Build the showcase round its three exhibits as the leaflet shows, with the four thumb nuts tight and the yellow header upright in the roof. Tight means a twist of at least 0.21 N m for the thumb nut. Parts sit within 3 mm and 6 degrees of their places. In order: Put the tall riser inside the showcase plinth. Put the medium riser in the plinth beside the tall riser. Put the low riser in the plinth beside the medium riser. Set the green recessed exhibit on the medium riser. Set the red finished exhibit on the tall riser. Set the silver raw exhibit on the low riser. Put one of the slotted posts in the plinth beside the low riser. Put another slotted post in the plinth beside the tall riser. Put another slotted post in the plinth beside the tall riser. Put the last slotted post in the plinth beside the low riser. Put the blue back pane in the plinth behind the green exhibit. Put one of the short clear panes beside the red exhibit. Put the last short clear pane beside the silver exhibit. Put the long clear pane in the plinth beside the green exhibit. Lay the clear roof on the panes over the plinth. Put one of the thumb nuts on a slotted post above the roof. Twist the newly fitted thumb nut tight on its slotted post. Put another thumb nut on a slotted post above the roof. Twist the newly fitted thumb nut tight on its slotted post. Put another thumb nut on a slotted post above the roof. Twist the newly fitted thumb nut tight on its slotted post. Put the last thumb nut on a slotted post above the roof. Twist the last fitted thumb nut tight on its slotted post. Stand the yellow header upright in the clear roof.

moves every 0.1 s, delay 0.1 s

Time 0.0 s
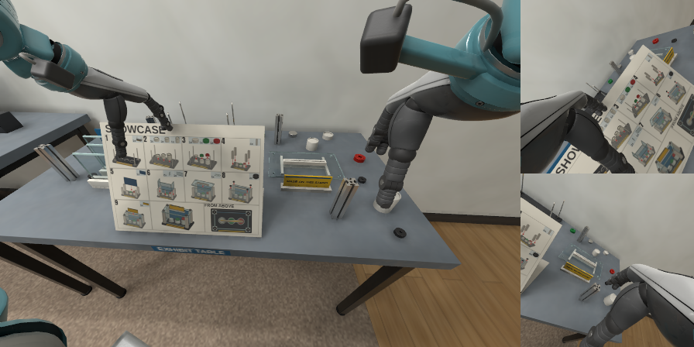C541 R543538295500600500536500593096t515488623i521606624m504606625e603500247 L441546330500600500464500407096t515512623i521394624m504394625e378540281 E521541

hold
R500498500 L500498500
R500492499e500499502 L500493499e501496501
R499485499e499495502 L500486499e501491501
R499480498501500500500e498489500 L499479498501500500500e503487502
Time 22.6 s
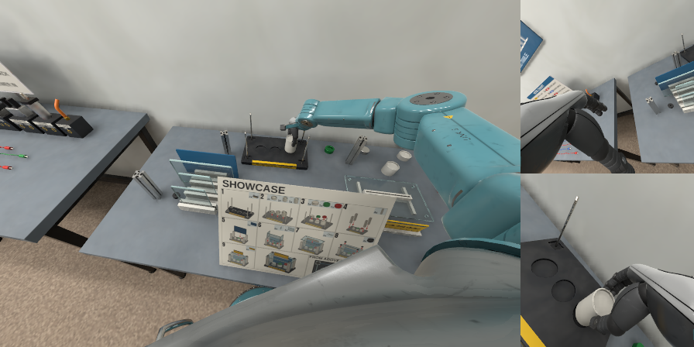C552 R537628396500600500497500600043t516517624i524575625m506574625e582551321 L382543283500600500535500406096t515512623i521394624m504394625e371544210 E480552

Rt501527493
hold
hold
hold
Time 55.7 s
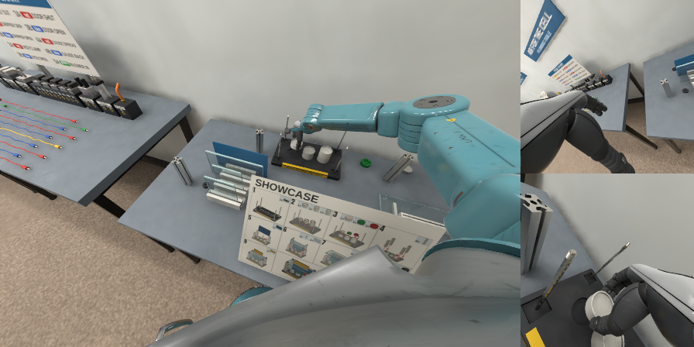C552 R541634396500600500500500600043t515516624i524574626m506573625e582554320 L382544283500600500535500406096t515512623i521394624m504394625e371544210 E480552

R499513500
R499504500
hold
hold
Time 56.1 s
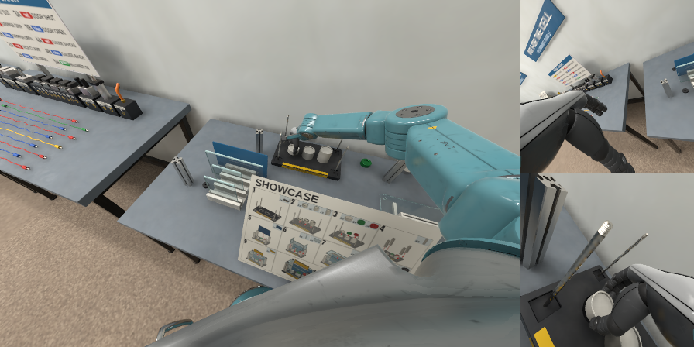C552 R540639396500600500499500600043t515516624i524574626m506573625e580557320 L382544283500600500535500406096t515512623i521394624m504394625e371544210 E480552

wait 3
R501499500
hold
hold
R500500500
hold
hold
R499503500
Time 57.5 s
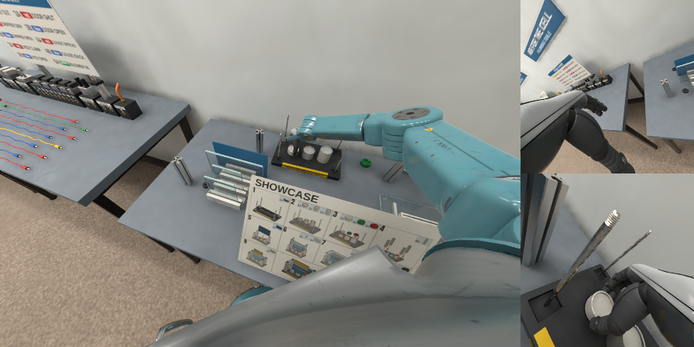C552 R540641396500600500499500600043t515516625i524574626m506573625e579558320 L382544283500600500535500406096t515512623i521394624m504394625e371544210 E480552

R500506500
R500505500
hold
hold
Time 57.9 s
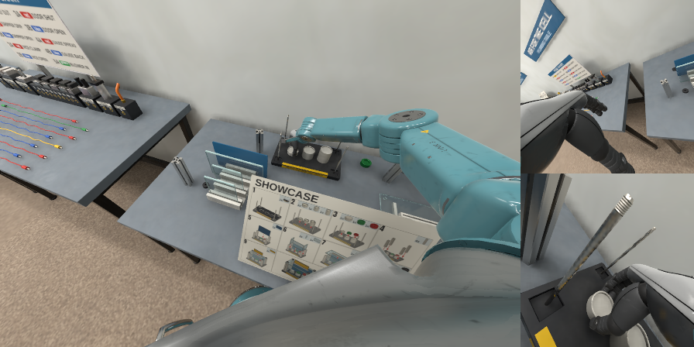C552 R540643396500600500499500600043t515516625i524574626m506573625e578559320 L382544283500600500535500406096t515512623i521394624m504394625e371544210 E480552

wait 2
Rt501515498i499493499m500492498
Rt500499500i500499500m500499500
Ri500501500m500501500
Rt500499500i500502500m500502500
Rt500499500i500502500m500502500
Rt500498500i500503500m500503500
Rt500493500i500508500m500509500
Rt500490500i500512500m500513500
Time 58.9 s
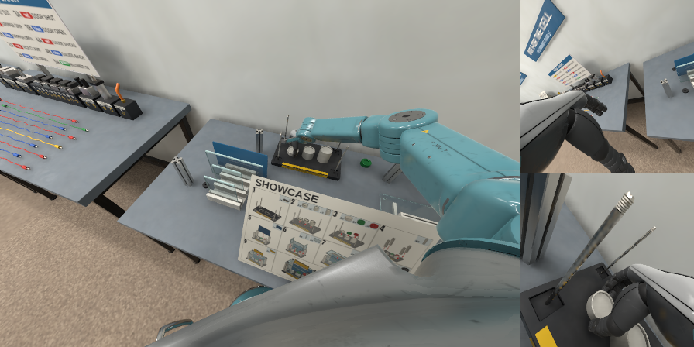C552 R540643396500600500499500600050t515512625i524578626m506577626e578559320 L382544283500600500535500406096t515512623i521394624m504394625e371544210 E480552

Rt500493500
hold
hold
hold
Rt500501500
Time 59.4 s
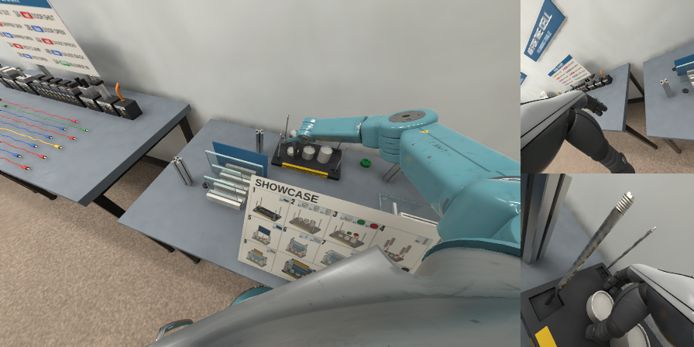C552 R540643396500600500499500600069t515505625i524589626m506589626e578559320 L382544283500600500535500406096t515512623i521394624m504394625e371544210 E480552

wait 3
R500493500
R500482500
R505469501e515480501
R512459501e522474499
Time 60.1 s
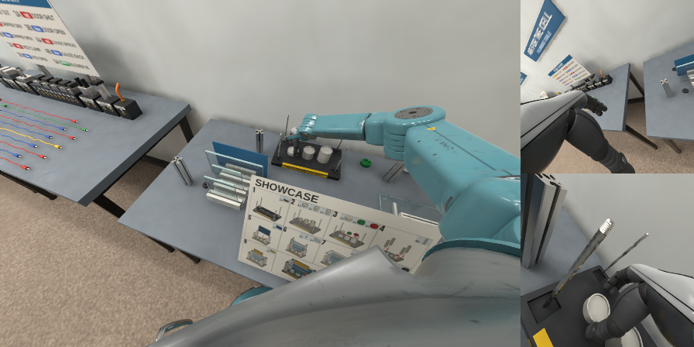C552 R541636396500600500499500600069t515505625i524589626m506589626e581555320 L382544283500600500535500406096t515512623i521394624m504394625e371544210 E480552

R523459503500503500500e525476496
R534468505500507500500e523483494
R544481507500511500500e520489493
R551491508500514500500
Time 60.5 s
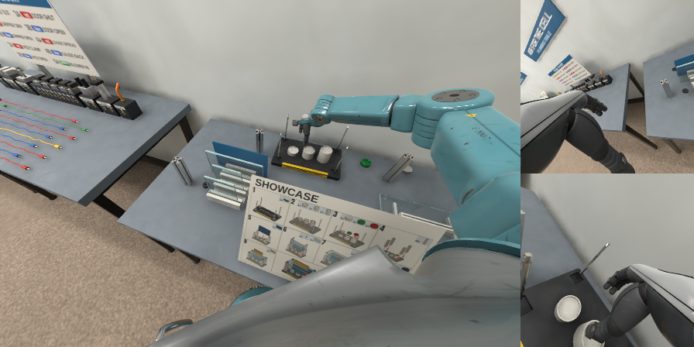C552 R554622398500600501508499600069t515505625i524589626m506589626e591547318 L382543283500600500534500406096t515512623i521394624m504394625e371544210 E480552

R555497507499515500500
R557498504499514500500
R557499500500514500500
R557500494500514500500
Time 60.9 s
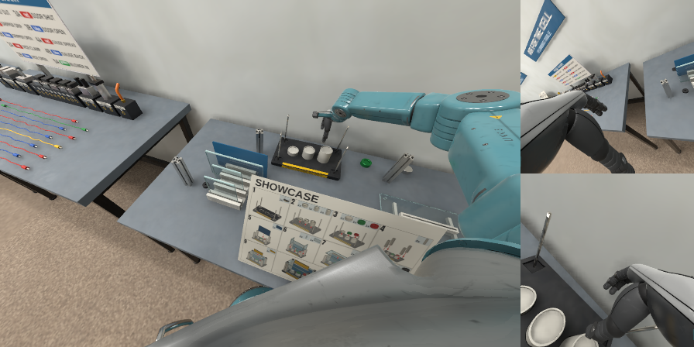C552 R574621400500600500526500597069t515505625i524589626m506589626e596546315 L382543283500600500534500406096t515512623i521394624m504394625e371544210 E480552

R556499489500514500500e522495485
R555498483500513500500e524494484
R552498479500513500500e525494480
R550500475500514499500
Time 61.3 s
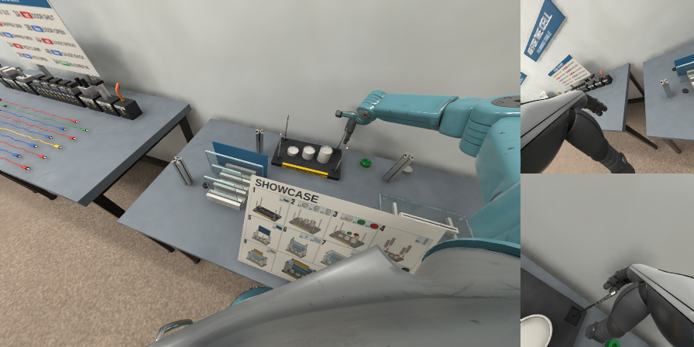C552 R598621395499600500545500589069t515505625i524589626m506589626e606545309 L382544283500600500534500406096t515512623i521394624m504394625e371544210 E480552

R545503474500515500500
R541509476500514500500
R534519480500510500500
R527531484
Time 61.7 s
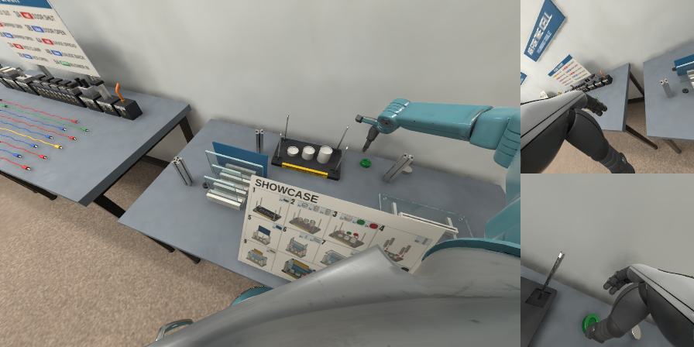C552 R616623385499600500562500579069t515505625i524589626m506589626e615544301 L382544283500600500535500406096t515512623i521394624m504394625e371544210 E480552

R518536489
R509532495
R503521499
R500510500
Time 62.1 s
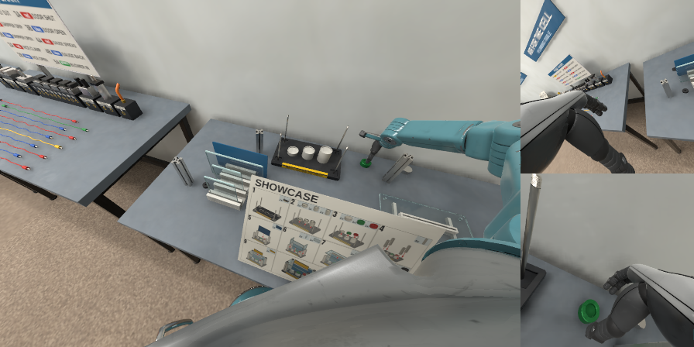C552 R623637381500600500563500577069t515505625i524589626m506589626e614549300 L382544283500600500535500406096t515512623i521394624m504394625e371544210 E480552

hold
hold
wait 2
R500510500t500503500i500497500m500496500
R501519500t500506500i500498500m500497499
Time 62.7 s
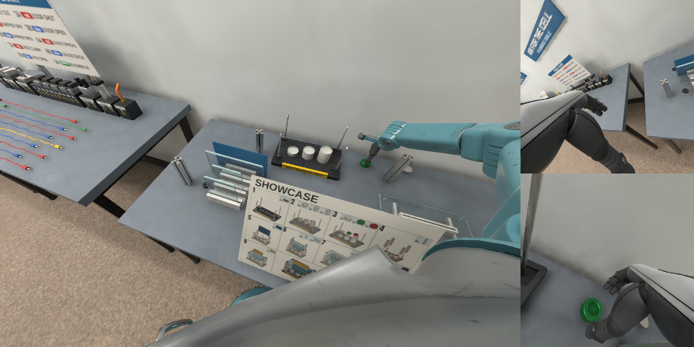C552 R623638381500600500563500577069t515505625i524589626m506589626e613551301 L382544283500600500535500406096t515512623i521394624m504394625e371544210 E480552

R500522500t500501500i500499500m500498500e489510509
R500518501t500503500i500498500m500497500
R500510501t500512499i499493500m500493499
Rt500501500i499500500m500499500
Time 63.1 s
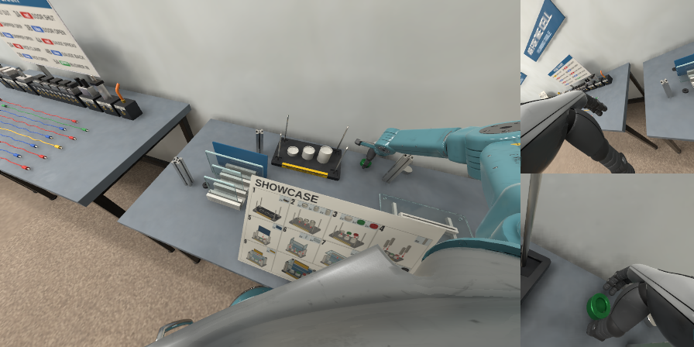C552 R623646381500600500563500577063t515508625i524587626m506586625e610554304 L382544283500600500535500406096t515512623i521394624m504394625e371544210 E480552

Rt500497500i500501500
hold
hold
hold
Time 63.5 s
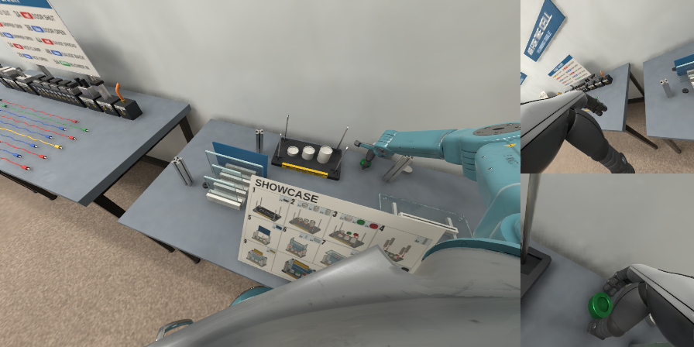C552 R623647381500600500563500577061t515508625i524585626m506585625e609555304 L382544283500600500534500406096t515512623i521394624m504394625e371544210 E480552

hold
Rt500504500i500496500m500495500
hold
Rt500504500i500496500m500495500
Rt500504500i500496500m500495500
Rt500504500i500495500m500495500
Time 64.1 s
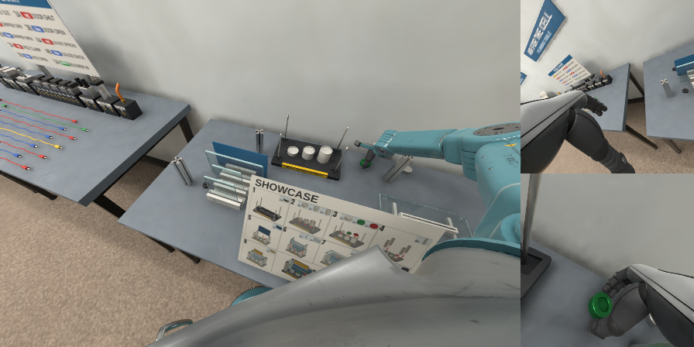C552 R623647381500600500563500577054t515512625i524582626m506580626e609555304 L382544283500600500535500406096t515512623i521394624m504394625e371544210 E480552

Rt500504500i500495500m500495500
Rt500504500i500495500m501495500
Rt500504500i500494500m501495500
Rt499504500i500494500m500495500
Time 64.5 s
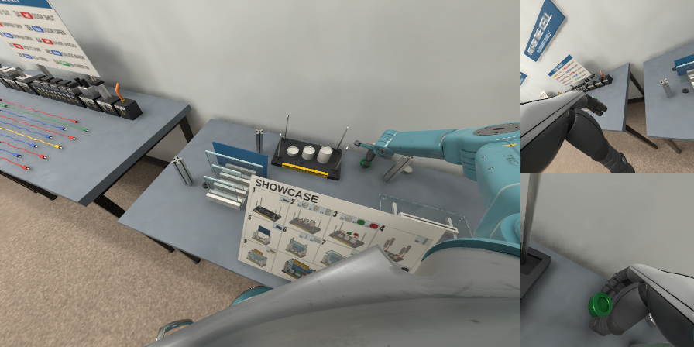C552 R623647381500600500563500577044t516516625i524576626m506574626e609555304 L382544283500600500535500406096t515512623i521394624m504394625e371544210 E480552

Rt499505500i500494500m500499500
Rt500505499i500497499m500497499
Rt501515497i499493498m500493497
Rt502525494i499489497m499488496
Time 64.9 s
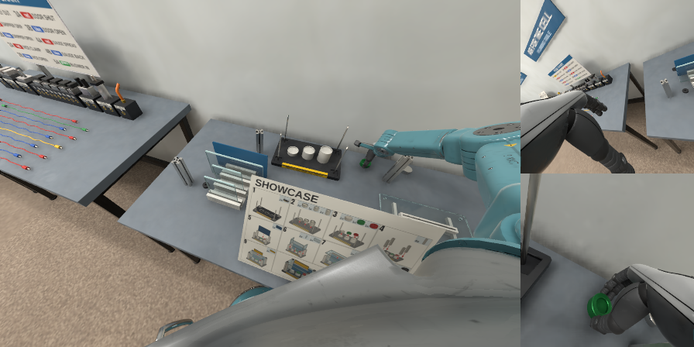C552 R623647381500600500563500577039t515518625i524572626m507572626e609555304 L382544283500600500535500406096t515512623i521394624m504394625e371544210 E480552

Rt503527493i498487497m499487496
Rt503527493i498486497m499487496
Rm500487496
hold
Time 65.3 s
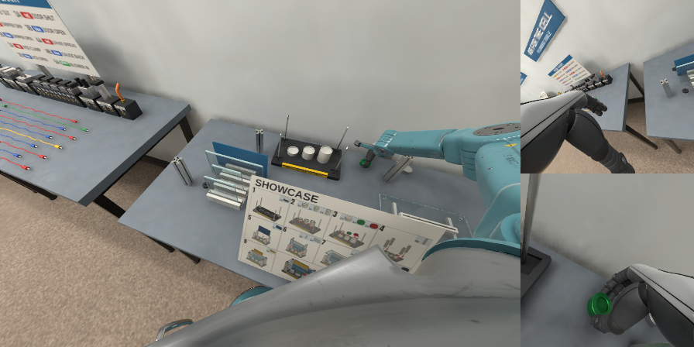C552 R623647381500600500563500577036t516520624i524572625m506570625e609555304 L382544283500600500535500406096t515512623i521394624m504394625e371544210 E480552

Rt502527493
hold
R500498500
R500488500
R500475500
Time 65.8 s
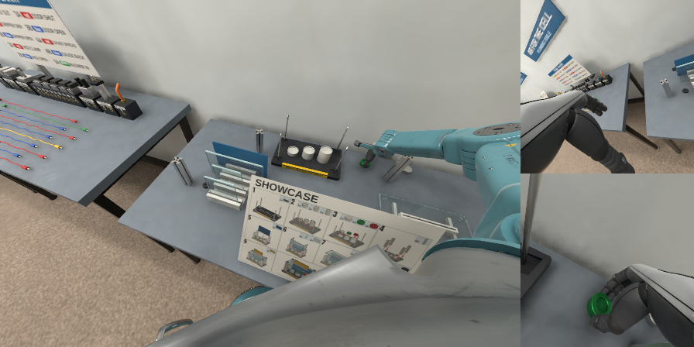C552 R623646381500600500563500577036t516519624i524571626m506570625e610553303 L382544283500600500535500406096t515512623i521394624m504394625e371544210 E480552

R500462500
R500453500500501500500
R500448500
R498446500
